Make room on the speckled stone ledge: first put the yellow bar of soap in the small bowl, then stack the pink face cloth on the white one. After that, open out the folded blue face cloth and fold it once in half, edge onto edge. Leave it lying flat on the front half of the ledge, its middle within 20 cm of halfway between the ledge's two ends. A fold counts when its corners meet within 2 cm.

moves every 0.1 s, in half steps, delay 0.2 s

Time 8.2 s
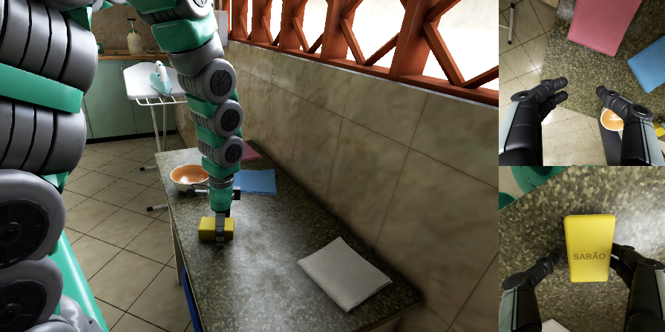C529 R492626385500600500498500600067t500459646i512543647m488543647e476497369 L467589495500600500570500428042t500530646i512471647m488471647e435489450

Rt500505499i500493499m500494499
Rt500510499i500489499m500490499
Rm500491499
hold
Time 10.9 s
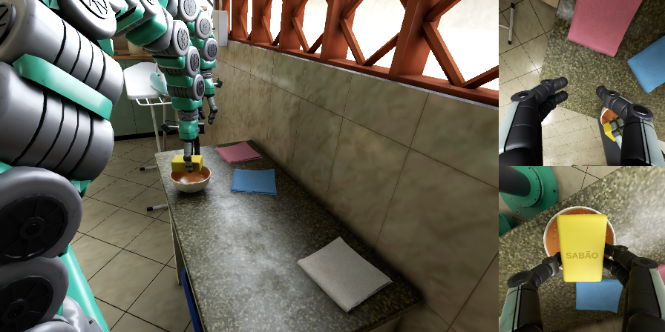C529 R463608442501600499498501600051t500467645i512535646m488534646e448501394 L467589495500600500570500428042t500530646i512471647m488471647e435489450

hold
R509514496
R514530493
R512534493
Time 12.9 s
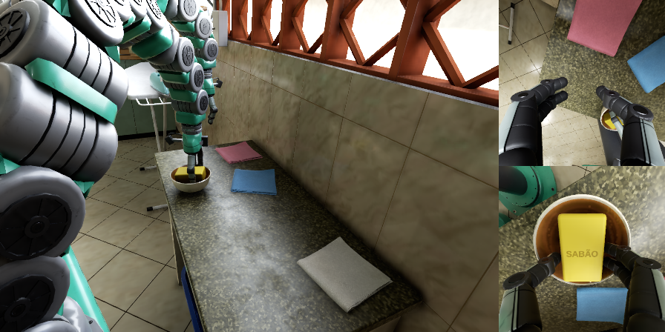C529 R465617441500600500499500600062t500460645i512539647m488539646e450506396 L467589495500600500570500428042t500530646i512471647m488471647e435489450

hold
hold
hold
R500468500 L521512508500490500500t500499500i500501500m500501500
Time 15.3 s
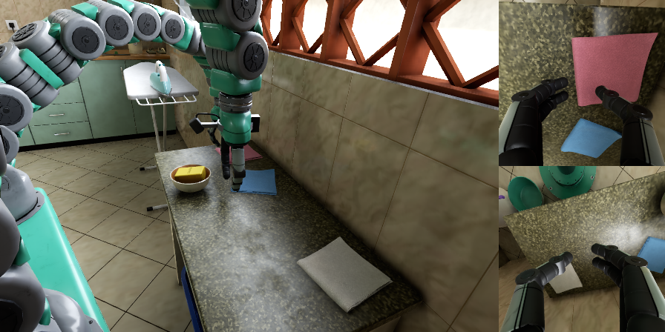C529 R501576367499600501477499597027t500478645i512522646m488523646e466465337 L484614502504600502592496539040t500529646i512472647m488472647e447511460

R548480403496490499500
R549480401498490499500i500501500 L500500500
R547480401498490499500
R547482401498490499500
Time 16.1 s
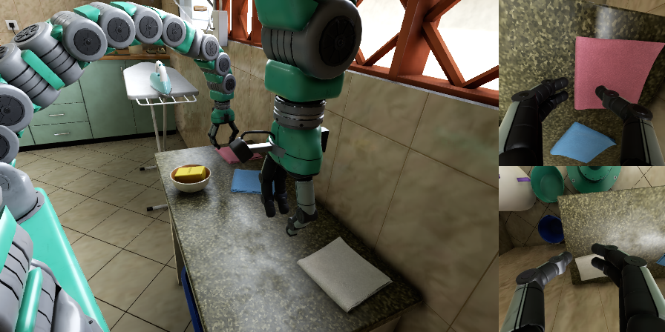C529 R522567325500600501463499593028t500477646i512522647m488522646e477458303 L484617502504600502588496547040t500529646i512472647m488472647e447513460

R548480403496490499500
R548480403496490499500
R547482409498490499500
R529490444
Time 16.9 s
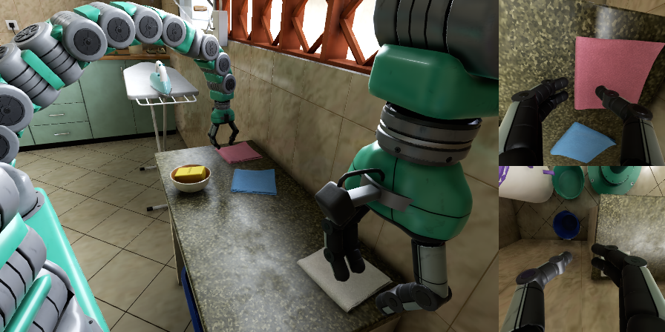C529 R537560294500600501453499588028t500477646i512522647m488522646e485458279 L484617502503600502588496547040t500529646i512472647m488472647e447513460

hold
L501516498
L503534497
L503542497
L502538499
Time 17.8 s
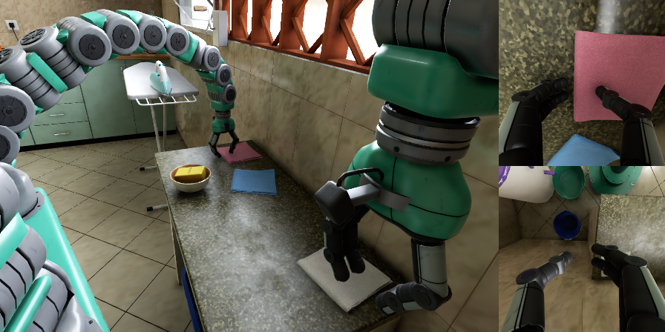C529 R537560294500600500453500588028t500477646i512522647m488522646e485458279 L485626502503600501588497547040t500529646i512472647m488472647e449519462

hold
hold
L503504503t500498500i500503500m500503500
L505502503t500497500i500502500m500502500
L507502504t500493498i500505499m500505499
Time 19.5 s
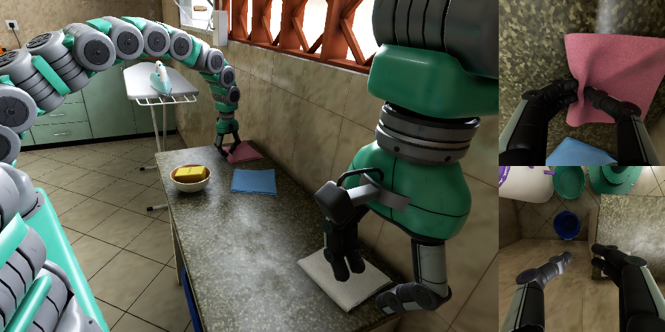C529 R537560294500600500453500588028t500477646i512522647m488522646e485458279 L489627504503600502588496547006t500511642i512488644m488487644e451522463

L505500503t500497499i500503499m500504499
Lt500496499i500503499
hold
Li500503500m500503500
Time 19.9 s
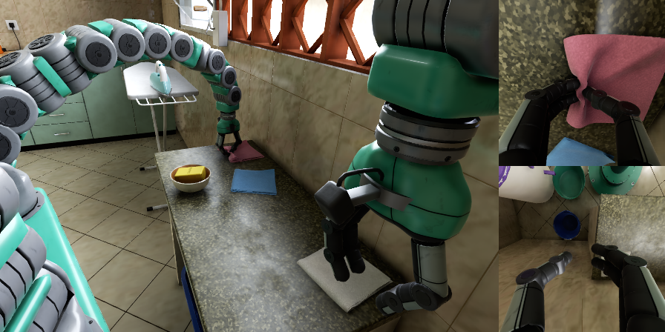C529 R537560294500600500453500588028t500477646i512522647m488522646e485458279 L490627504503600502588496547002t500509642i512490644m488490644e451523464

hold
Lt500496499m500504499
Li500504499
L502496501
L507474504t500495499m500504499
L513446507i500504499
L518420509t500495498m500504499
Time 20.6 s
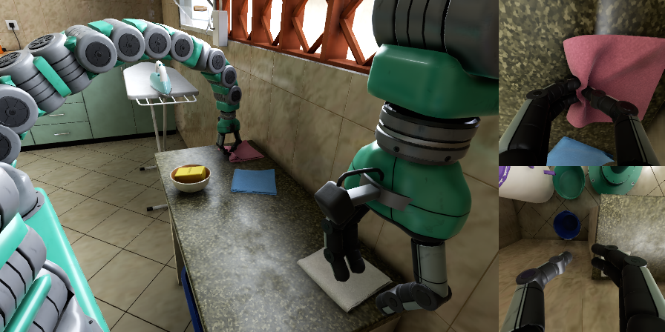C529 R537560294500600500453500588028t500477646i512522647m488522646e485458279 L490626504503600502588496547000t500508643i512491645m488491644e451523464

L523406508500500500500t500494498i500505499m500505499
L531398502
L535400486
L541414461500502500500t500493497i500506498m500505498
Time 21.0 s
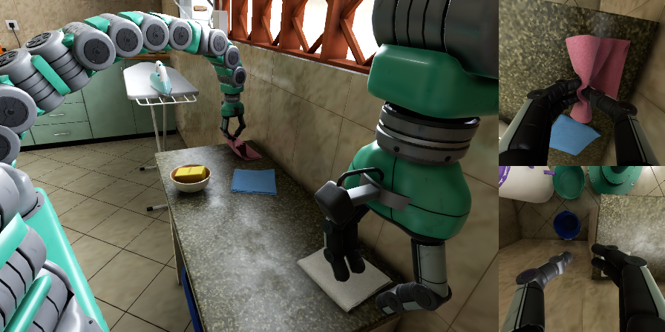C529 R537560294500600500453500588028t500477646i512522647m488522646e484458279 L494608506504600502588495547000t500508644i512492645m488492645e451515462

L546434436500508500500m500505498
L549460418498518499500
L547478407498526501500
L545492400499532502500
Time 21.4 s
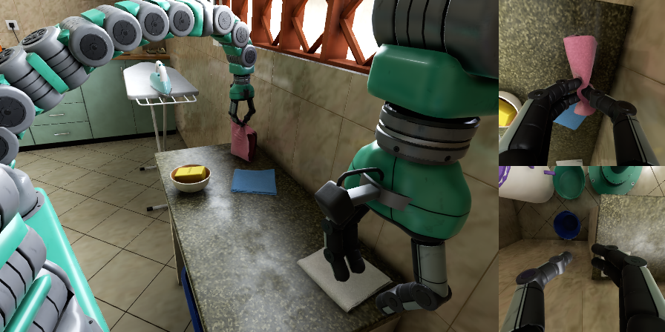C529 R537560294500600500453500588028t500477646i512522647m488522646e485458279 L504591496504600503590495543000t500508644i512492645m488493645e454506455

L543498400500532500500
L545500398500532500500
L545500398498532499500
L545498400498532499500
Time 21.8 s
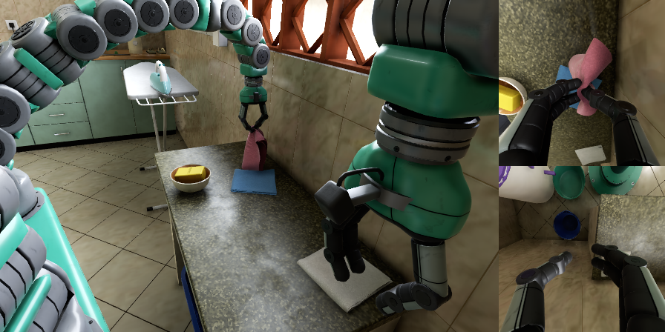C529 R537560294500600500453500588028t500477646i512522647m488522646e485458279 L513589474504600502598496521000t500508644i512492645m488493645e461500440

L543500400500532500500e525502436
L544502398500532500500e525506436
L543502400498532499500e526504441
L545498398498532499500t500493497
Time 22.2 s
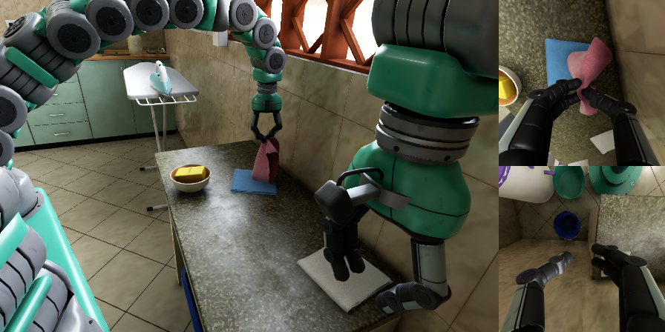C529 R537560294500600500453500588028t500477646i512522647m488522646e485458279 L523589452504600501600496497000t500508644i512492645m488493645e467499425

L545498400498532499500
R500500500 L545500398498532499500
L545500400500532500500
L543502400500532500500
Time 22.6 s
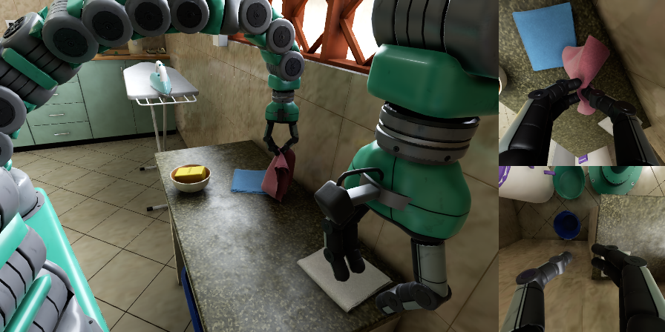C529 R537560294500600500453500588028t500477646i512522647m488522646e484458279 L531589432504600499597496476000t500508644i512492645m488493645e472500411

L543502400498532499500
L543500400498532499500
L543500400500532500500e529538468
L545500398500532500500
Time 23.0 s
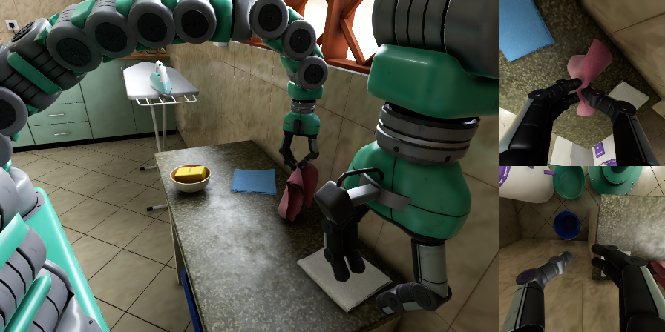C529 R537560294500600500453500588028t500477646i512522647m488522646e484458279 L542589407504600498587496450000t500507644i512492645m488493645e478503400

L543502400498532499500
L544502402498532499500
L544502404498530499500
L541502414498528499500
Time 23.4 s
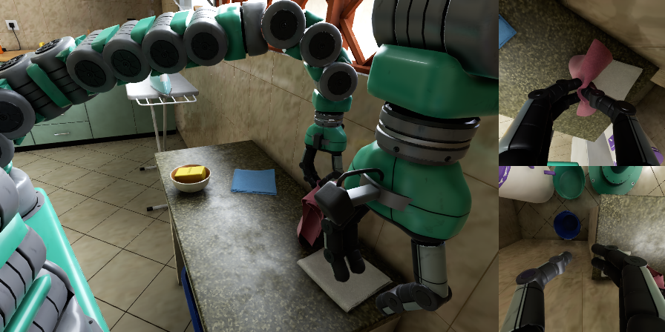C529 R537560294500600500453500588028t500477646i512522647m488522646e484458279 L552589385503600498572496431000t500507644i512492645m488493645e486512392

L538502427500524500500
L535506431501520498500
L539508421500514492500
L545508415500508485500
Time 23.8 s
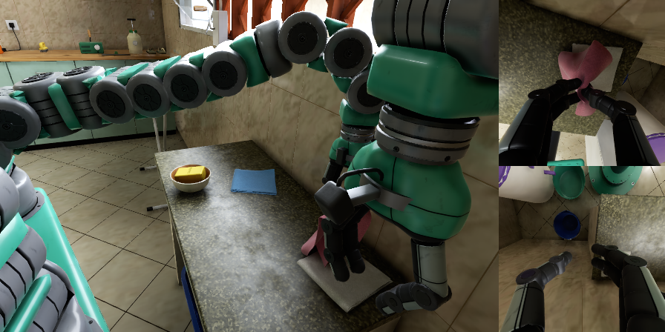C529 R537560294500600500453500588028t500477646i512522647m488522646e484458279 L560590367503600497557496418000t500507644i512492645m488493645e496525382

L544506421499504481500e500488444
L536506433498502483500e490460450
L530502450498500485500e488456458
L522504464497498487500e491474471
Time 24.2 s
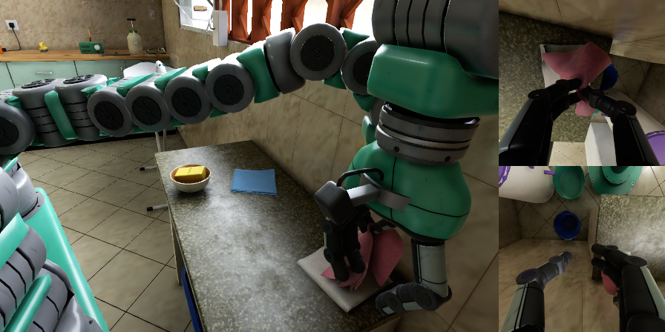C529 R537560294500600500453500588028t500477646i512522647m488522646e484458279 L569592350512599496551490415000t500507644i512492645m488493645e500528368

L513502481e493486486
L503500495
hold
hold
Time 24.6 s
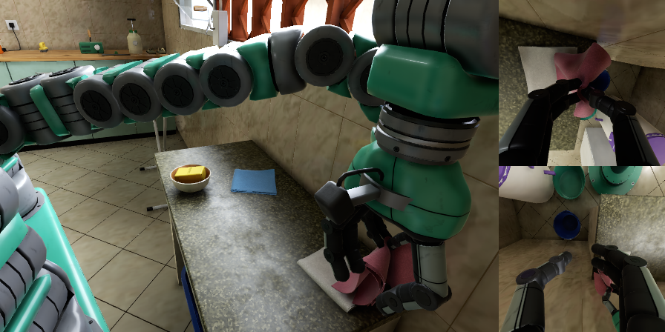C529 R537560294500600500453500588028t500477646i512522647m488522646e485458279 L573592343518598494551486415000t500507644i512492645m488493645e499524361

hold
L500500500
hold
hold
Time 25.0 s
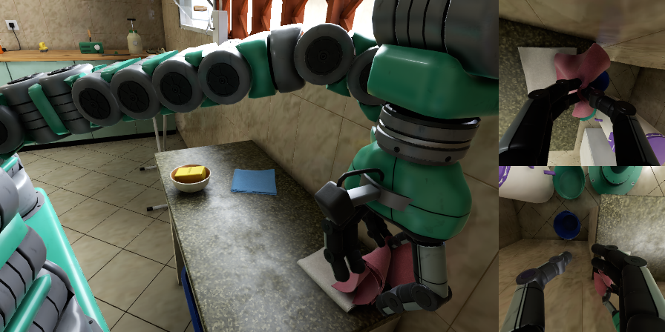C529 R537560294500600500453500588028t500477646i512522647m488522646e484458279 L573592343519598494551485415000t500507644i512492645m488493645e498523361

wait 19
L494524513500500506500
L487548526501500513500
L480550538502500515500
L473538547502500515500
L470532552502500515500
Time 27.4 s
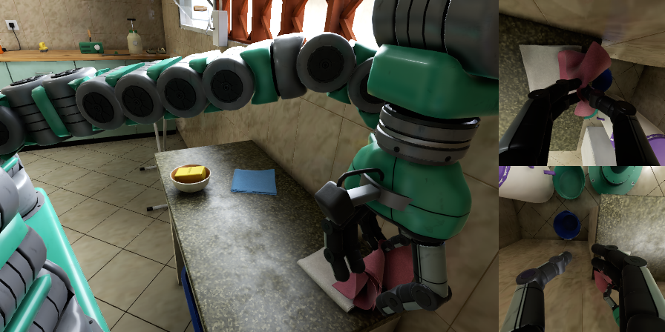C529 R537560294500600500453500588028t500477646i512522647m488522646e484458279 L572597346514599495551488415000t500507644i512492645m488493645e500526363

L470532552502500515500
L469536548
L469540546
L474542543
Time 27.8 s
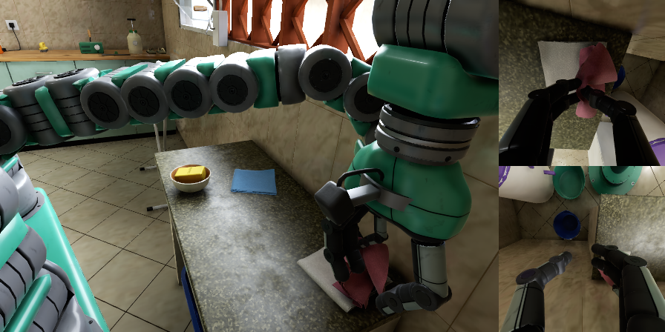C529 R537560294500600500453500588028t500477646i512522647m488522646e484458279 L566605357504600496552495415000t500507644i512492645m488493645e501528369

L476550537
L482552530
L488548522
L490540514
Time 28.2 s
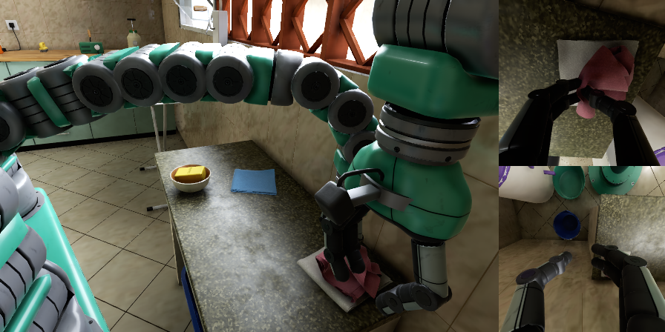C529 R537560294500600500453500588028t500477646i512522647m488522646e485458279 L560615366502600496552496415000t500507644i512492645m488493645e498526374

L496528507
L499516504t500498499i500502499m500501500
Lt500507501i500494501m500493501
Lt500513501i500489501m500488501
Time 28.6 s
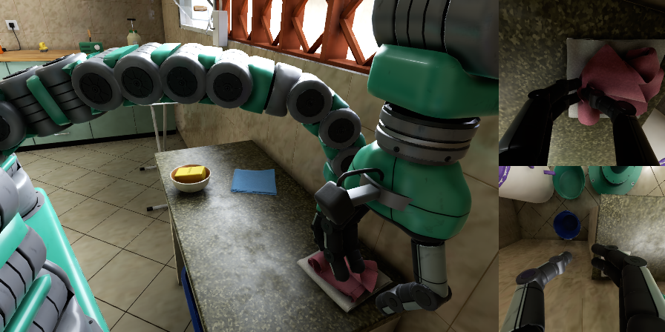C529 R537560294500600500453500588028t500477646i512522647m488522646e484458279 L558624369502600496552495415000t500507644i512492645m488493645e498529375

Lt500513501i500489501m500488501
Lt500508501
hold
hold
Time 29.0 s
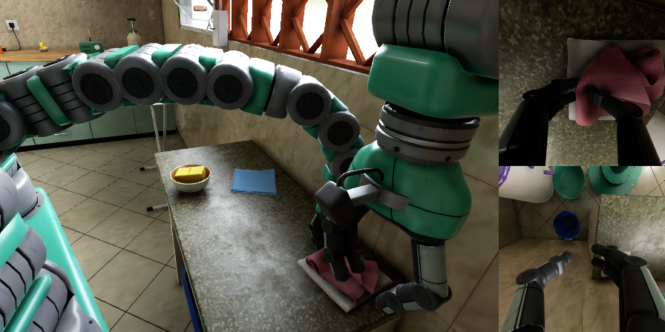C529 R537560294500600500453500588028t500477646i512522647m488522646e484458279 L558625370503600496552496415017t500518645i512483646m488483646e498529375

hold
hold
L494470509
L486440521
L477424539
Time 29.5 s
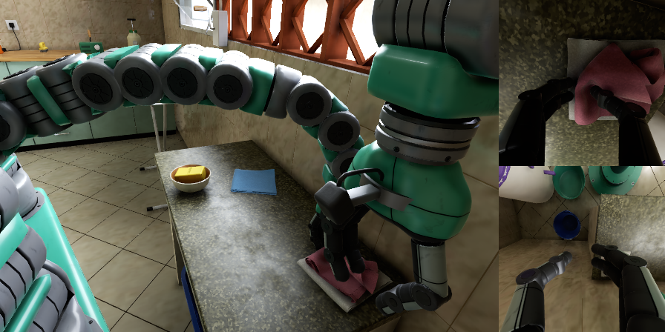C529 R537560294500600500453500588028t500477646i512522647m488522646e484458279 L557624370502600496552496415024t500521645i512480647m488480646e498529375

L469426554t500503500i500497500m500497500
L462442573501498502500t500505500i500495500m500495500
L454470589503496505500
L452486597501494502500
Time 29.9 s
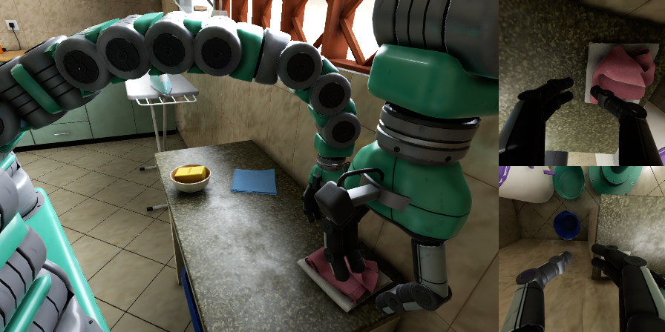C529 R537560294500600500453500588028t500477646i512522647m488522646e485458279 L552608379503600497553495415027t500523645i512479647m488478646e492515379

L451494599501494502500
L447502598503494503500
L451500599503494503500
L451500599503494503500
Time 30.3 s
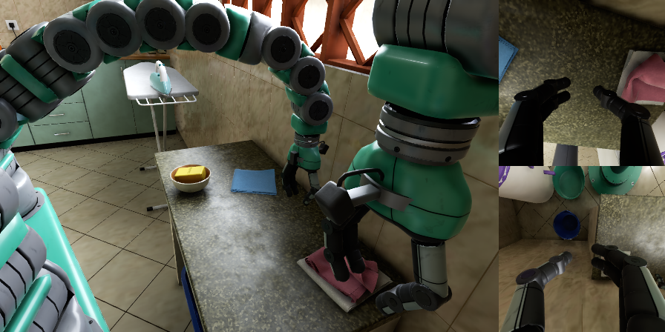C529 R537560294500600500453500588028t500477646i512522647m488522646e485458279 L541606400501600498556497417034t500526645i512475647m488475646e486507390

L451500599503494503500
L451498599503494503500
L451500599503494503500
L449502598503494503500
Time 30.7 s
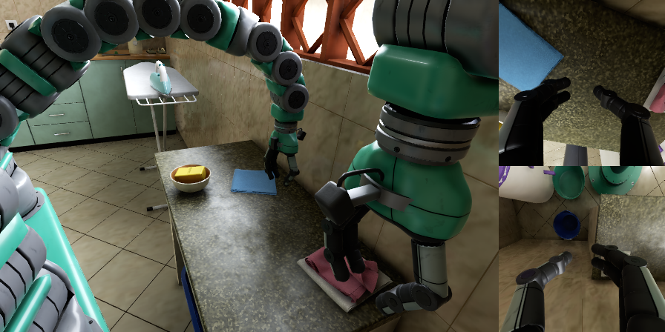C529 R537560294500600500453500588028t500477646i512522647m488522646e485458279 L530606422500600500560500420034t500526645i512475647m488475646e480504403

L450504596503494503500
L450516594503494503500
L457532584503494503500
L471544554
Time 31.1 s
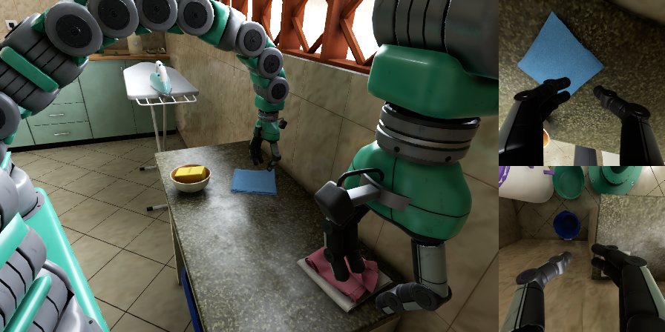C529 R537560294500600500453500588028t500477646i512522647m488522646e485458279 L520606444498600501564502423034t500526645i512475647m488475646e473503417

L488548524
L498530508
hold
L500498500
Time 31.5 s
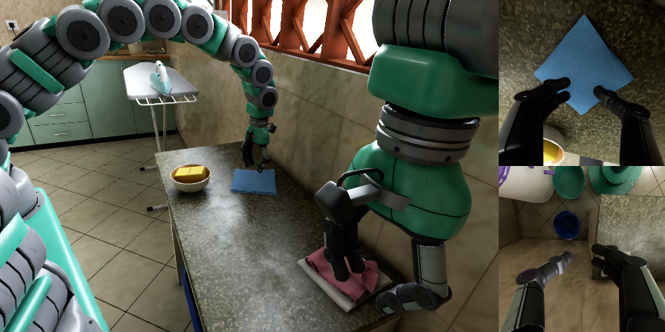C529 R537560294500600500453500588028t500477646i512522647m488522646e484458279 L514616454497600502565504424034t500526645i512475647m488475646e472508426

hold
hold
hold
R497510512 L501518498
R494518523 L501534498500498500500
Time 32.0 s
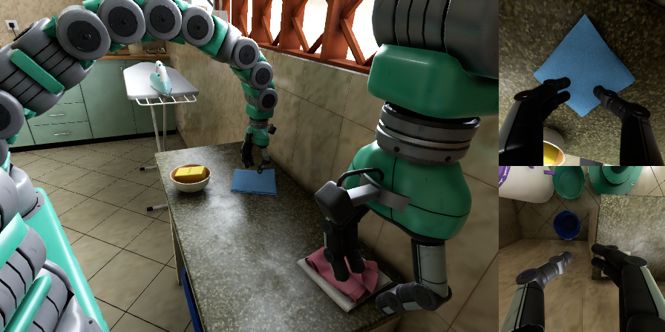C529 R537560294500600500453500588028t500477646i512522647m488522646e485458279 L514616454497600503565504424034t500526645i512475647m488475646e472509426

R495520528500502500500 L501540498
R495520528502502501500 L500538500
R493522527502502501500 L500532500501500498500
R493522527 L501524498
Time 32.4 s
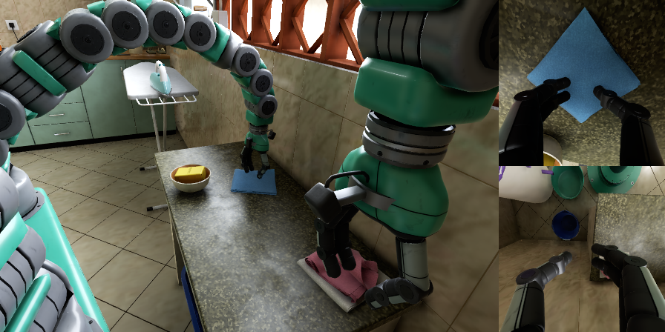C529 R536563298500600500453500588028t500477646i512522647m488522646e485459282 L514621454497600503566504425034t500526645i512475647m488475646e473513427

R493522527 L499514481
R493522527502502501500 L496506462
R493520527 L492502444500502500500
R495520528500502500500 L491502433500506500500
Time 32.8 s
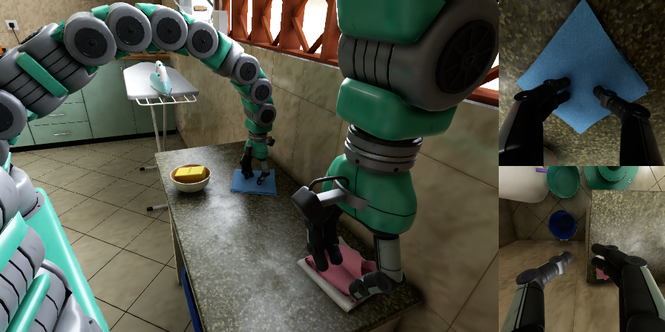C529 R535568304500600500454500589028t500477646i512522647m488522646e487461286 L514627452498600503566503425033t500525645i512475647m488475646e474516426

R495520528 L492502428500508500500t500502501
R493520527502502501500e505508526 L490502427499512502500
R493522527 L490502427499512502500
R493522527502502501500 L494502428499512502500t500502501
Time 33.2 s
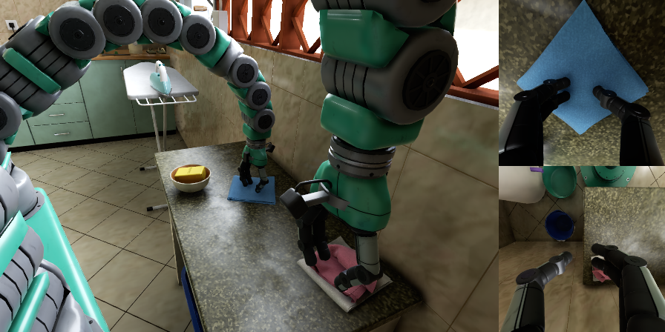C529 R533573310500600501455499589028t500477646i512522647m488522646e489462291 L513627439499600503563503422033t500525645i512475647m488475646e474512416

R493522527 L494502428499514502500
R493522527 L492502428498514499500t500503501
R493522527500502500500 L492502428498512499500
R491522527 L492504430499512502500
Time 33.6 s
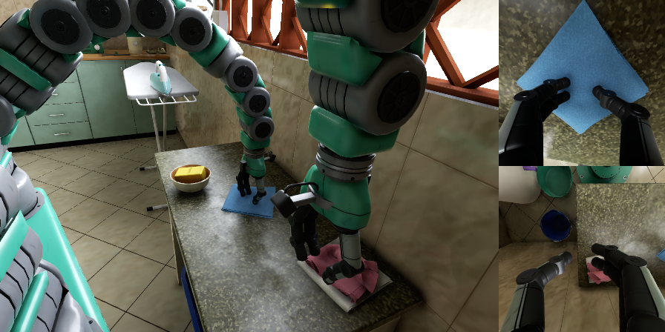C529 R532577316499600502456498590028t500477646i512522647m488522646e491464296 L511627423498600504555504417033t500525645i512475647m488475646e475509404

R493522527502502501500 L492504430499514502500
R495520528 L491502431499514502500
R495520528502502501500 L494502443500512500500t500504501
R493520527 L497498458500512500500
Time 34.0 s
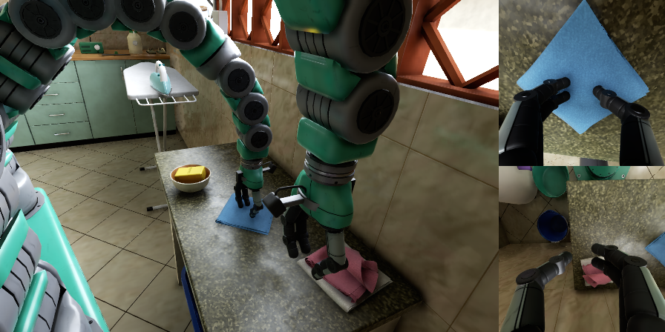C529 R530582322499600502458498591028t500477646i512522647m488522646e492466302 L509627408499600503547504412033t500525645i512475647m488475646e474507392

R493520527 L501476471
R493520525500502500500 L507454475t500498500i500503500m500502500
R495520528 L516456465t500496499i500502500
R495520528502502499500 L523474450t500491498i500505499m500505499
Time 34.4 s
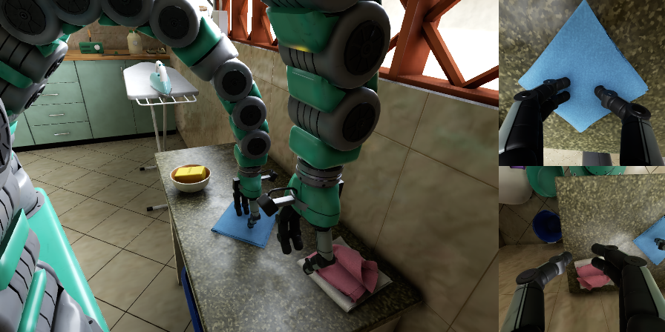C529 R529587328498600502459497591028t500477646i512522647m488522646e494469307 L508624398499600504540504408036t500528646i512475647m488475646e473504384

R495522528 L528490441t500498499i500501500m500500501
R493520525502502501500 L525500443t500496499i500504499m500503499
R494512515 L516502465t500501501i500499501m500500501
L504502486
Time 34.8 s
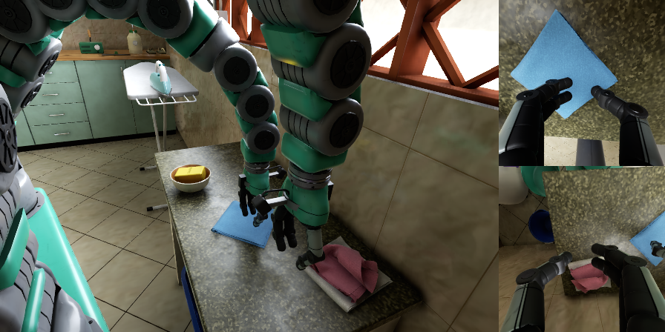C529 R528591334499600503460497592028t500477646i512522647m488522646e496471312 L513618388499600504540504408027t500522645i512479646m488478646e473501375

R500500500
hold
hold
R530512512t500497500i500502500m500503500
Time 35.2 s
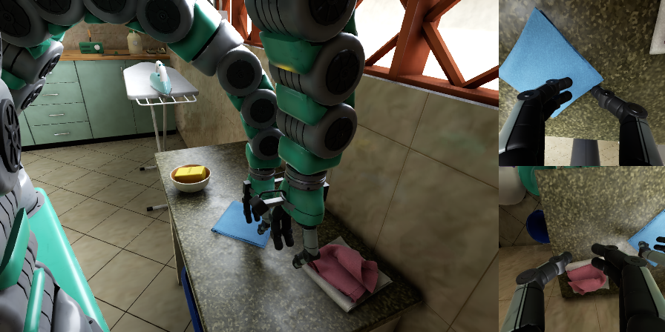C529 R527593336499600503460497592028t500477646i512522647m488522646e496472314 L515618384499600504540504408028t500523646i512478647m488478647e474502371

R560524524498500499500t500492500i500508500m500508500
R571530529t500487500i500513500m500513500
R569532529
R571528529499500498500
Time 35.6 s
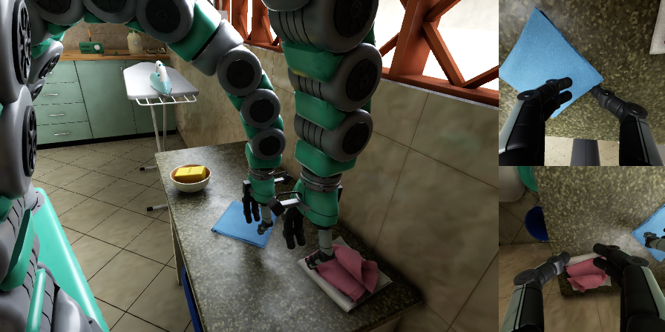C529 R535596340498600502461497592038t500472646i512526647m488527646e503475317 L515618384499600504540504408028t500523646i512478647m488478647e474502372

R571530527
R570528527499500496500
R566526526
R552520522499500498500
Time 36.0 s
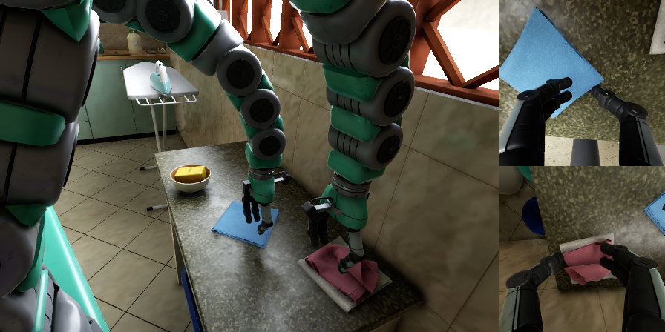C529 R551603345498600501461498592054t500464646i512535647m488535646e516483323 L515618384499600504540504408028t500523646i512478647m488478647e474501372

R537516516499500498500
R517510507
hold
hold
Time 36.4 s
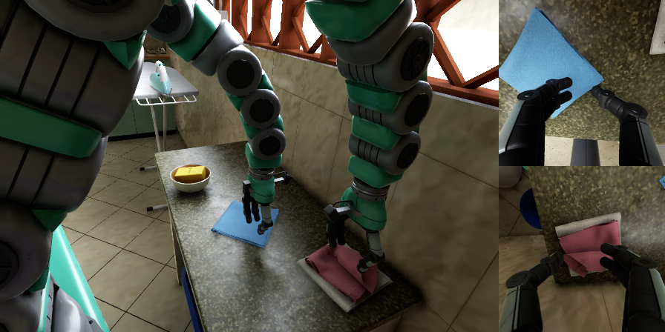C529 R560607349499600500460500592054t500464646i512535647m488535646e525489329 L515618384499600504540504408028t500523646i512478647m488478647e474502372

hold
R500500500
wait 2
R517506507503500495500t500506500i500494500m500495500
R536510514507500489500t500511500i500489500m500489500
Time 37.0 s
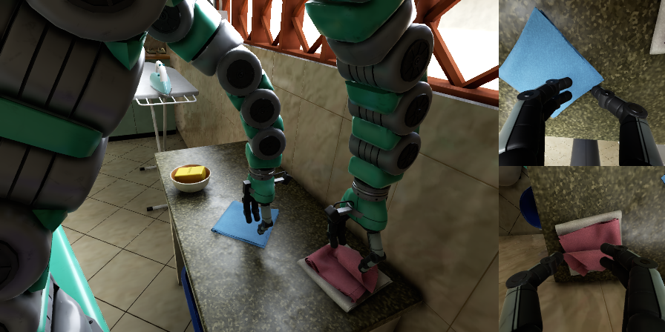C529 R561607349500600500460500592054t500464646i512535647m488535646e525489329 L515618384499600504540504408028t500523646i512478647m488478647e474502372

R542514515510500486500t500504499i500497499m500498500
R541518517510498486500t500502500i500498500m500499500
R538522514510498486500t500504500i500496500m500496500
R536526514510500486500t500503500i500497500m500497500
